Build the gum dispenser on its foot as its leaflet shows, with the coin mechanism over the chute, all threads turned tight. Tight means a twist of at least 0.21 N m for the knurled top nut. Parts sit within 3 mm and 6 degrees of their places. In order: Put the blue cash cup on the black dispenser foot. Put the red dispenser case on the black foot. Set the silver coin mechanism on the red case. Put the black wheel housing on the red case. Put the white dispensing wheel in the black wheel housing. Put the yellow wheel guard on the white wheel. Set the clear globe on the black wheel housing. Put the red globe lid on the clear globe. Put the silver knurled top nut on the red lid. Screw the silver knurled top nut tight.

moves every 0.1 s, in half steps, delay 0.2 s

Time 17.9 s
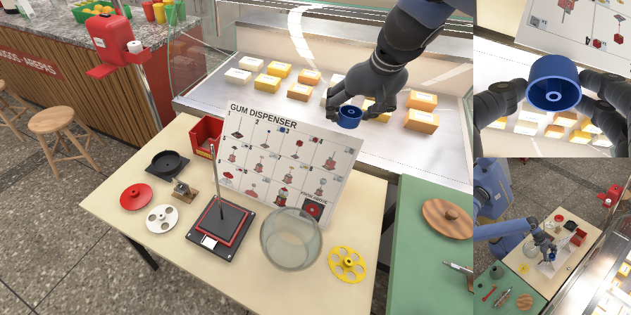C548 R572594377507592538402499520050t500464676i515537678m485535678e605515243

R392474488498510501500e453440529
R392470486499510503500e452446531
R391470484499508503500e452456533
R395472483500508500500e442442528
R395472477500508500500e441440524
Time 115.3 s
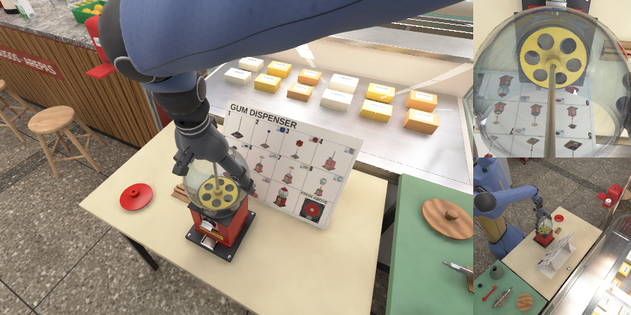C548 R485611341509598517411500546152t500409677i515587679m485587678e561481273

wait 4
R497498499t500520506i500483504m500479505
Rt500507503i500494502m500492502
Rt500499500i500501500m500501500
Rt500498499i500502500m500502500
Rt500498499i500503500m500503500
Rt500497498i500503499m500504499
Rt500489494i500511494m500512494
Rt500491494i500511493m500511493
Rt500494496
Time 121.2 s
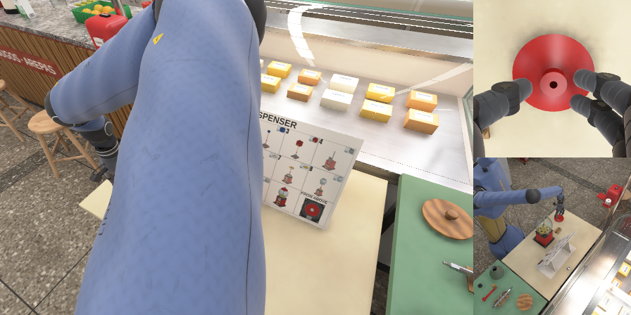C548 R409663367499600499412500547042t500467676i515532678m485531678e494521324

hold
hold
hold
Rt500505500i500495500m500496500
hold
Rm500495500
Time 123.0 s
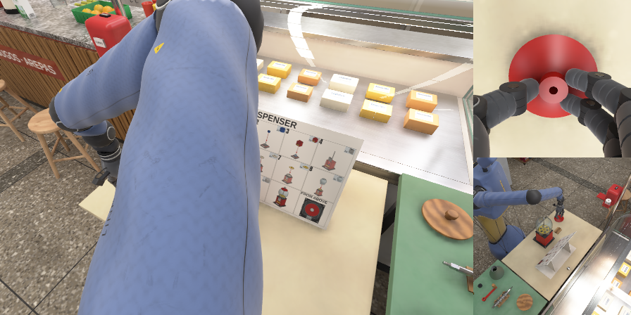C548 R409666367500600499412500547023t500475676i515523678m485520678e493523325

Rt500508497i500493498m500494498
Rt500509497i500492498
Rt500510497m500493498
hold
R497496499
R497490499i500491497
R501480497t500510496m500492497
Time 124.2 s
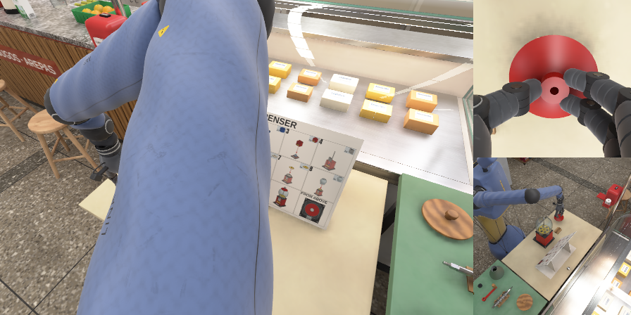C548 R411658367499600500412500547020t500478676i515522678m485519678e496519323

R548408486e552442466
R551406487t500512496m500490497e553442463
R552406486e550442460
R554404486e549442458
R552406486e548446454
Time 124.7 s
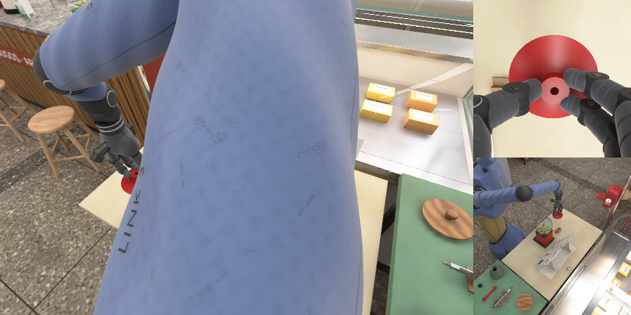C548 R422638364499600501411499546019t500478676i515521678m485519678e509503314

R552406484e545448453
R552406484e543450452
R551406483e540450450
R550406479e539450447
R549406475e536452445
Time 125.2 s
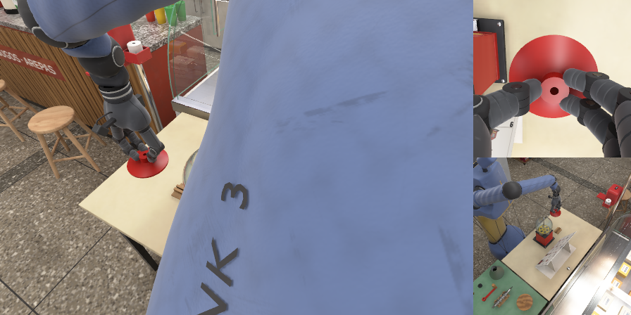C548 R439610360499600501411499546019t500478676i515521678m485519678e523487300

R548408473e536456445
R547410471e535456442
R551416470e537460441
R557422468e539466442
R566434469e544474443
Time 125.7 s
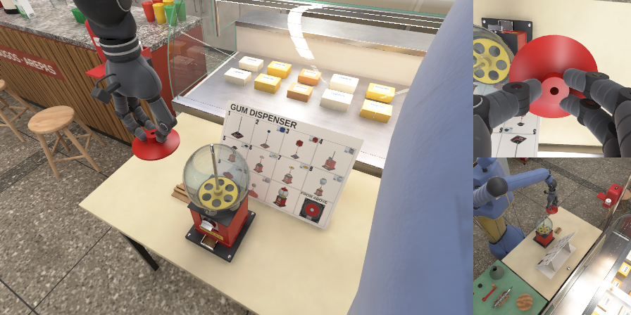C548 R453586353499600501411499546019t500478676i515521678m485519678e535473283

R573446471e546480442
R580460473e549488445
R583474476e551494451
R575486479e548500460
R562498483e541506471
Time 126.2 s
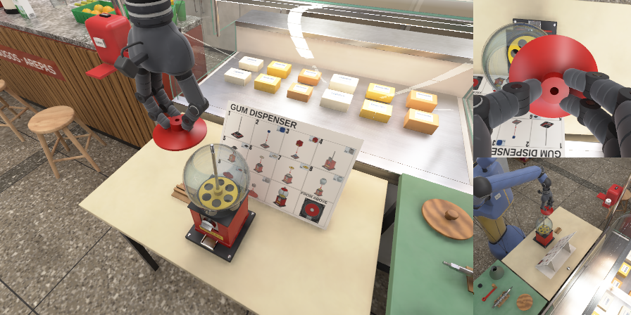C548 R473572345499600501411499546019t500478676i515521678m485519678e548466266

R544504487e530508481
R527508491e520510491
R513508495e512508498
R503508497e506508504
R497504499e504506505
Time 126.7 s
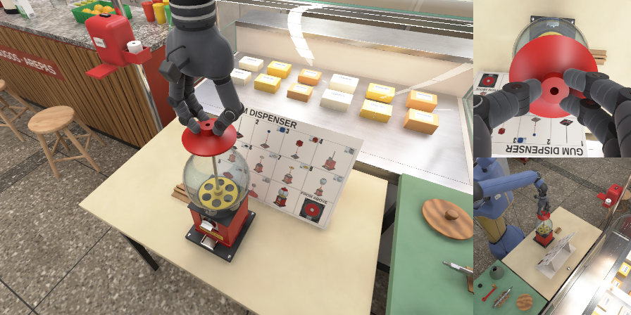C548 R486573342499600500411499546019t500478676i515521678m485519678e558467258

Re501504504
hold
R497496497
hold
hold
hold
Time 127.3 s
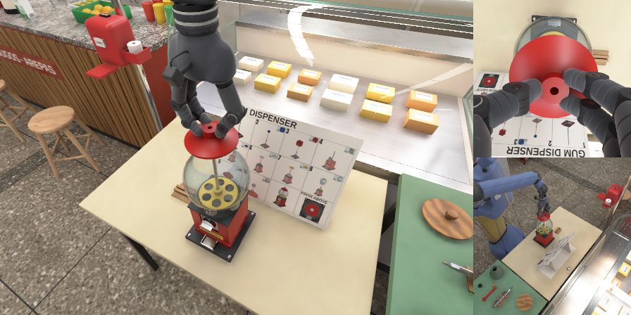C548 R487575342500600500411500546019t500478676i515521678m485519678e559468259

R495500498501500502500
R495504498
R497506497
R497508499
R497508499
R497508497
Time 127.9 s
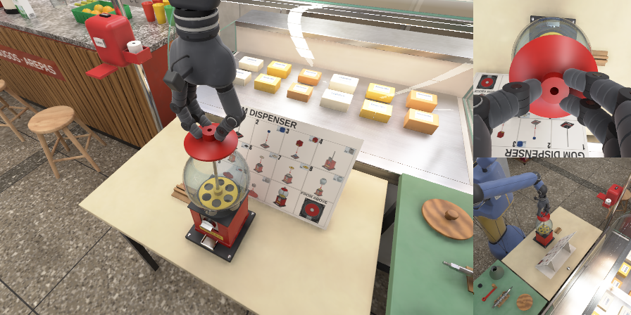C548 R486576342499600500411499546019t500478676i515521678m485519678e560469259

R497506497
R497506499
R497508499
R497508499
R497506499
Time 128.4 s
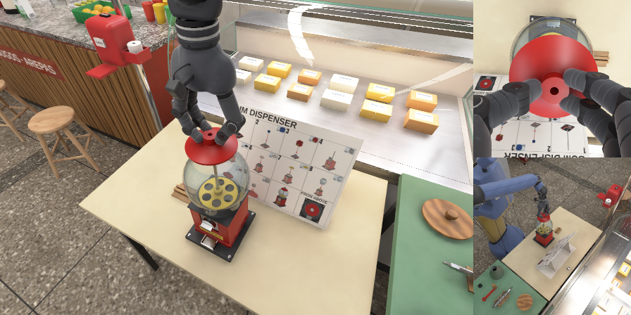C548 R486579342499600500411499546019t500478676i515521678m485519678e560471260

R497506499
R497508497
R497508497e505506502
R497506497e504504501
R497506499e505506502
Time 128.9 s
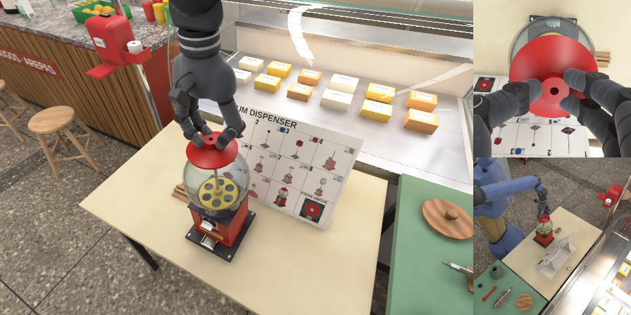C548 R486582342499600500411499546019t500478676i515521678m485519678e561472262

R497506499e506508504
R497508499e506508504
R497508497e506508504
R497506497e508508504
R497506499e508508506
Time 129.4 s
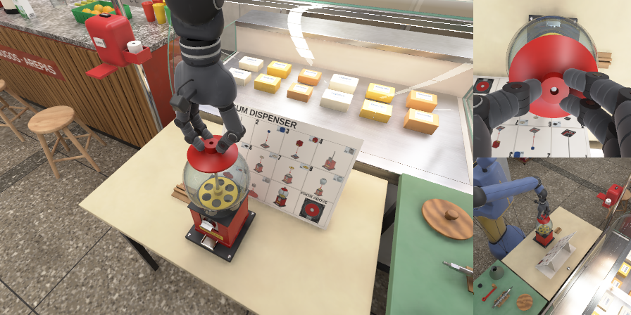C548 R486585342499600500411499546019t500478676i515521678m485519678e562473262

R497508499e506508506
R497508499e506508504
R497506499e506508504
R497506499e506508504
R497506499e506508504
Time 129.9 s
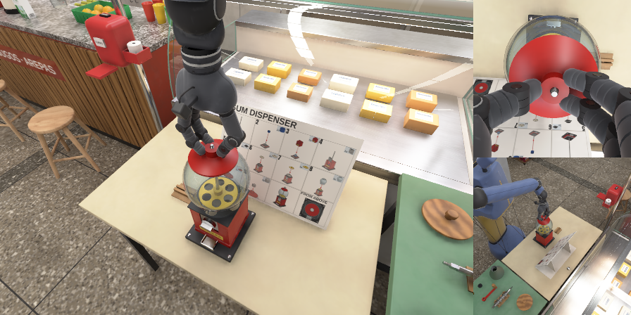C548 R486588341499600500411499546019t500478676i515521678m485519678e562474264

Re505506502
R497496499
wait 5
R497498497t500507498i500495499m500495498
Rt500501500i500499500m500499500
Rt500499500i500501500m500501500
Rt500497500i500503500m500503500
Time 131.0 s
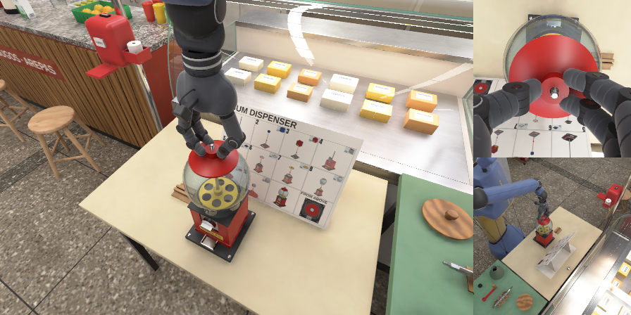C548 R486589342499600500411499546019t500478676i515521678m485519678e562475264

Rt500496500i500504500m500504500
Rt500495500i500506500m500507500
Ri500504500
hold
Rt500499500
hold
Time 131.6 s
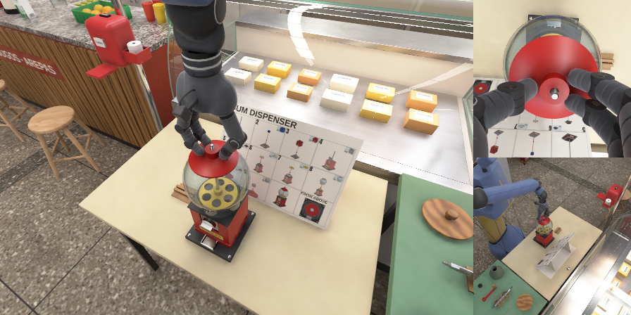C548 R486589341499600500411499546032t500472677i515527678m485527678e562475264

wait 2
R496490499t500496500i500504500m500503500
R496482501
R501474508500494500500m500503500
R506472517500488500500
R510472530500478500500
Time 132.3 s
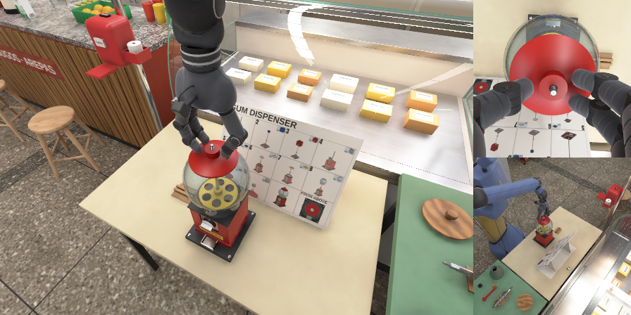C548 R486588342499600500411499546039t500468677i515530678m485530678e562474264

R517476545502466499500
R523486562502456499500e472490516
R527494573500448500500e464492525
R530500581501442497500e460498533
R530504581501440497500
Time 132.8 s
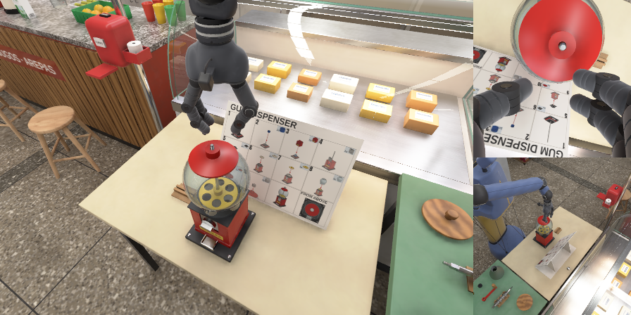C548 R491582352498600500402498522042t500467677i515532678m485531678e558472265

R532506582502440499500e474524549
R532506582502440499500e475526551
R534508581504440499500e473530551
R535508583503440497500e469532553
R538514582503440497500e466532554
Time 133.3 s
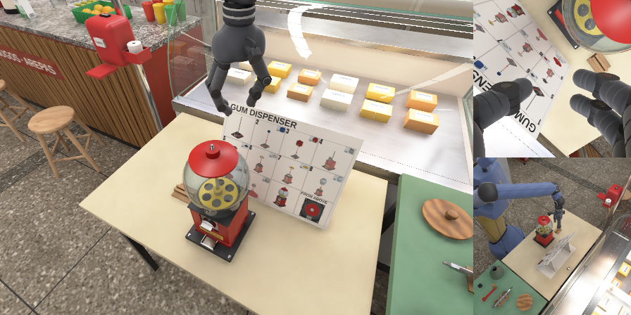C548 R500583375497600498406497467042t500467677i515532678m485531678e548474276

R543516583504440499500e469540557
R547522583502440499500e468548560
R551526582502442499500e466554562
R554526583503440497500e460556562
R554530579503440497500e461564564
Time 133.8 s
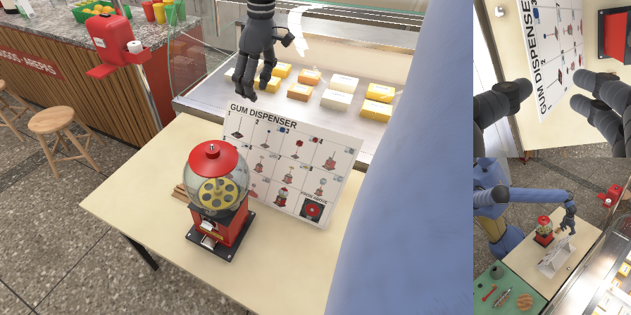C548 R513589400498600498443497418042t500467677i515532678m485531678e539483290

R552538567503440497500e467564558
R550550553504440499500e483566548
R548564534504442499500e505570539
R551576519504442499500e526574531
R549586502502442499500e544572519
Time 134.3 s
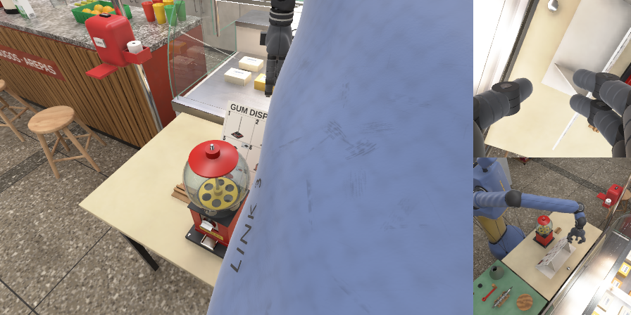C548 R527598418498600498490498400042t500467677i515532678m485531678e530497305

R547592490502442499500e554570511
R545598485502440499500e559574507
R544598485502442499500e554574505
R544596487502444499500e547572503
R544594487502444499500e542574505
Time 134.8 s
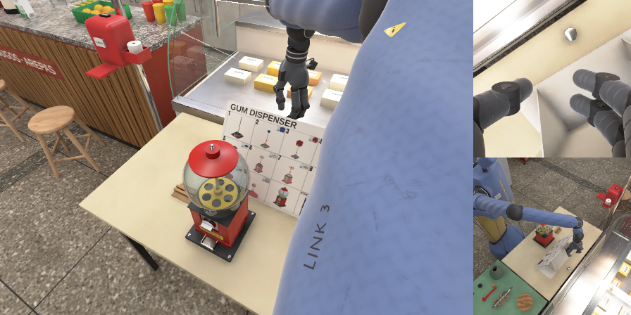C548 R542625418499600499549500413042t500467677i515532678m485531678e542514308

R540592486502448499500e540578505
R534586488502454499500e534578505
R526570489502466499500e525570506
R518556492502474499500e515560507
R511536494502486499500
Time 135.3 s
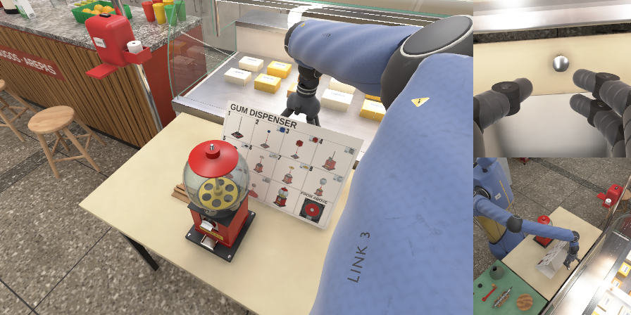C548 R553650416499600500584501445042t500467677i515532678m485531678e554532308

R503520497502494499500
R499506498
hold
hold
hold
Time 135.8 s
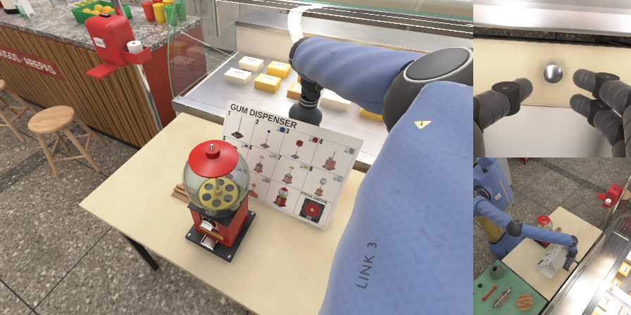C548 R555658415499600500589501454042t500467677i515532678m485531678e558539308

R496504499
R496516499
R496532499497500499500
R497542499
R496544499e492550513
R499538498e504552505
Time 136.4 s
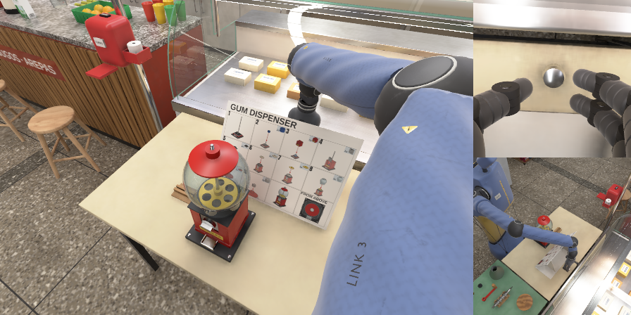C548 R555662415499600500588501453042t500467677i515532678m485531678e557542309

R499524496e498540507
R499512496
hold
hold
hold
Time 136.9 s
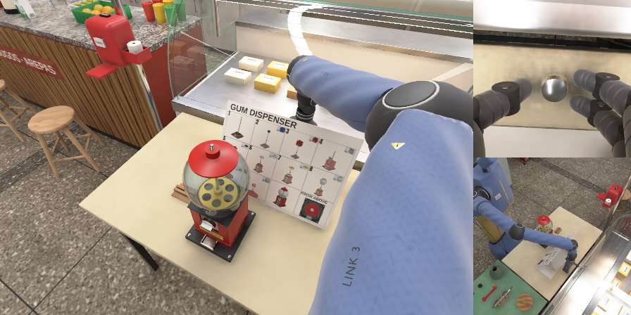C548 R555671415499600499588500453042t500467677i515532678m485531678e557550310

hold
Rt500505500i500495500m500495500
hold
Rt500505500i500495500m500495500
Rt500505500i500495500m500495500
Rt500505500i500495500m500495500
Rt500505500i500495500m500495500
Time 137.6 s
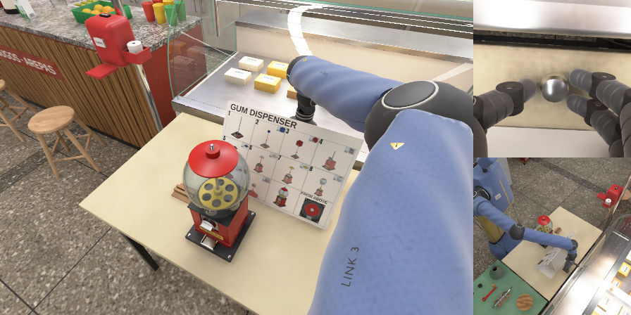C548 R555671415499600499588500453033t500472677i515527678m485527678e557550310

Rt500505500i500495500m500495500
Rt500501500i500499500m500499500
Rt500506498i500495498m500495498
Rt500512495i500491496m500491496
Rt500516493i500488495m500488495
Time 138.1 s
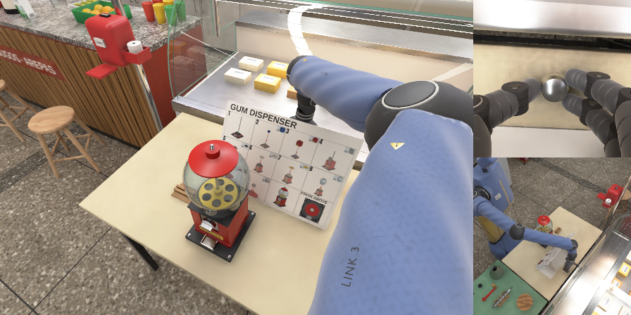C548 R555671415499600499588500453024t500476677i515523679m485523679e557550310

Rt500515494i500489496m500489496
Rt500515494i500489496
Rm500489497
hold
hold
R497492499
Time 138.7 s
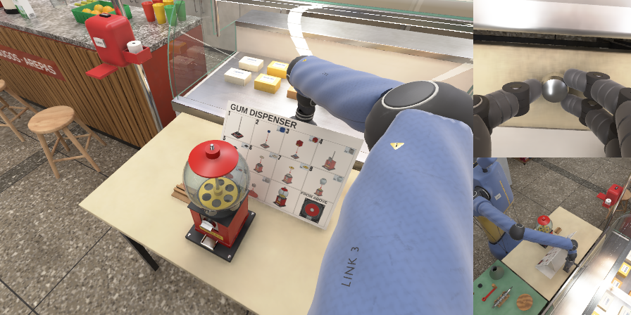C548 R555672415499600499588500453021t500478676i515521677m485521678e557550310

R497484497
R494468496500498500500
R492454496500496500500
R484434495500492500500
R477420493500490500500
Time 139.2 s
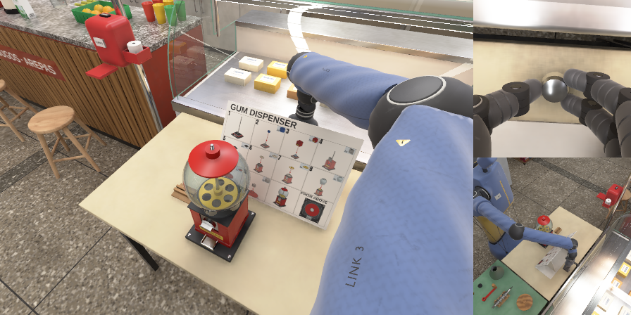C548 R554668415499600499589500454021t500478676i515521677m485521678e558548309

R471406491500486500500
R467398490500484500500
R463392489500482500500
R462392488498482501500
R463394489498480501500
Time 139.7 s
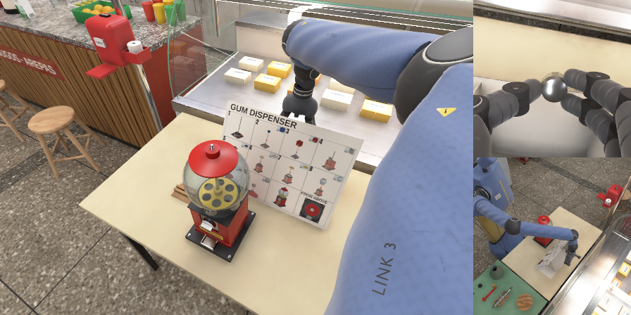C548 R549648414499600500593501464021t500478676i515521677m485521678e558534306

R463392489498480501500
R463394489500482500500e460426495
R462394488500482500500e456420490
R459398480498480501500
R457406474498478501500e467438484
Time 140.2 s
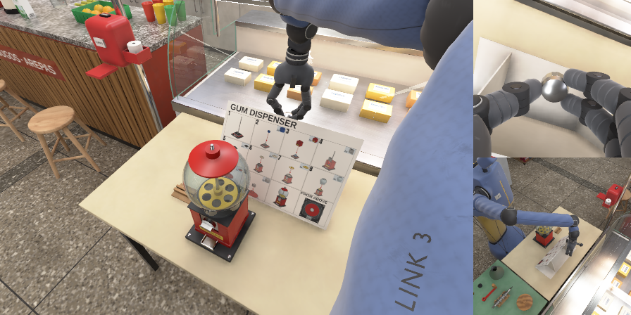C548 R538617411499600500598501482021t500478676i515521677m485521678e553514302

R455420462500476500500e476432474
R451430449500474500500e488436466
R446446434498472501500
R444456424498470501500
R442466416498468501500
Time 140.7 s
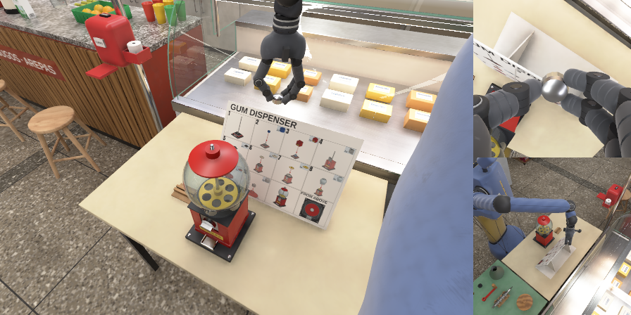C548 R526595401500600501600500505021t500478676i515521677m485521678e548493293

R439468413499468503500
R439470413499468503500
R439470413498466501500
R438470411496468501500
R436470412496468501500e512470460
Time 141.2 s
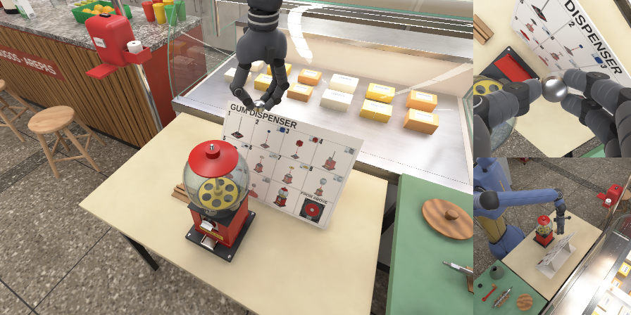C548 R511587379499600501594500534021t500478676i515521677m485521678e555482278

R439470413499468503500e509470459
R439470413499466503500
R443470418498466501500
R447474425496468501500
R453486438496474501500
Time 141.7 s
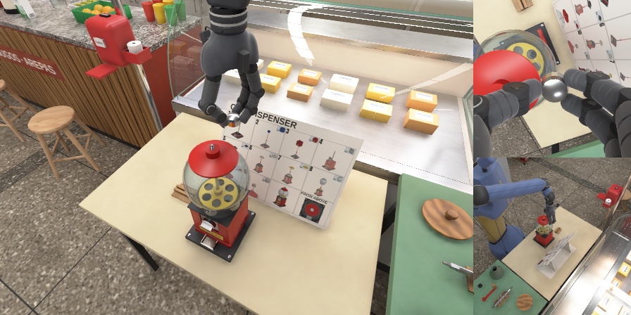C548 R497580358499600500581501559020t500478676i515521677m485521678e558473266

R464496451498480501500
R476504466498486501500
R485506480499492503500
R490508491499496503500
R494508496
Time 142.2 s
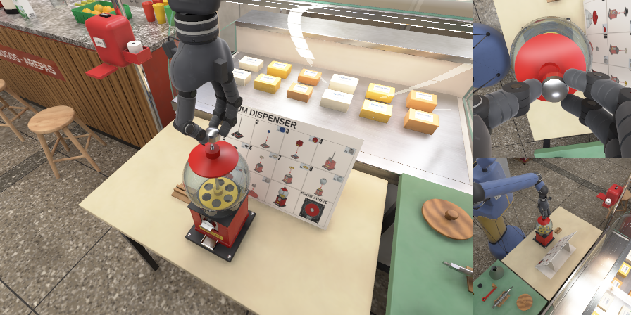C548 R486578342499600499565501576021t500478676i515521677m485521678e558469260

hold
hold
hold
R497498499
R497500499499500496500
R497504499496500495500
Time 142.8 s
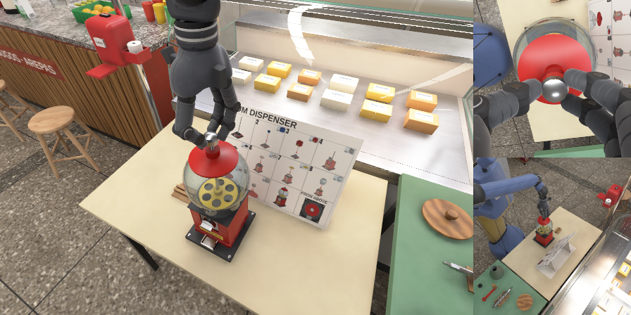C548 R485580341498600499565502576021t500478676i515521677m485521678e559470261

R496506499
R497508499499500498500i500489497m500488496
R499508496
R499506496
R497506499
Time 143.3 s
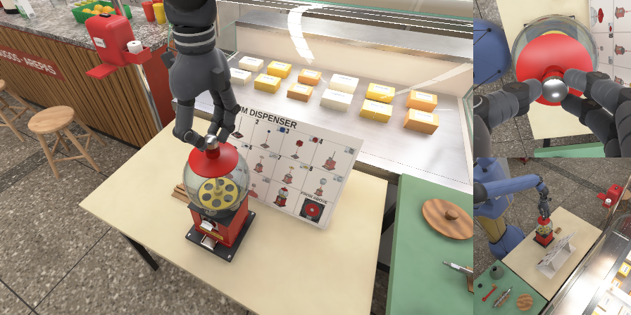C548 R485582341501600497565502576021t500478676i515521678m485521678e557470263

R497506499
hold
R497496499
hold
hold
hold
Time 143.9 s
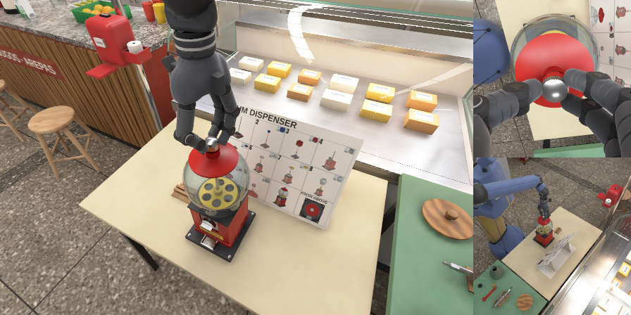C548 R486583341501600497565502576020t500478676i515521678m485521678e558471264

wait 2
R497498499504534501500
R497498499506568500500t500512495i500491497m500490496
R498498501504588501500t500511496
R498498501500594500500i500492498m500491497e514520510
R497498499500596500500t500511497i500493498m500492498
R497498499502596499500
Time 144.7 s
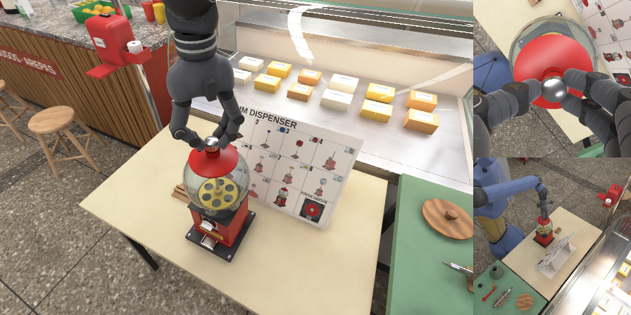C548 R485583342500600500590500544021t500477676i515521678m485521678e561474264

R497498499500596500500t500510497m500493498e513520513
R499498498500598500500i500494498
R497498499499598498500
R499500498499596498500e508518512
R499500498500596500500
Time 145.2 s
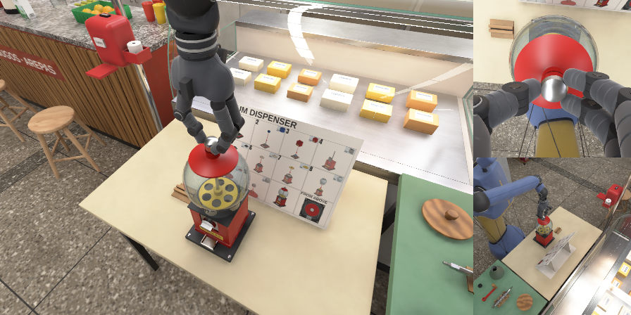C548 R485583342499600500585501448021t500477677i515521678m485521678e564479267

R499498496500596500500e510518509
R499500496499594498500e503512508
R497500497499590498500e492488494
R499498496500592500500e494488494
R498498494500594500500
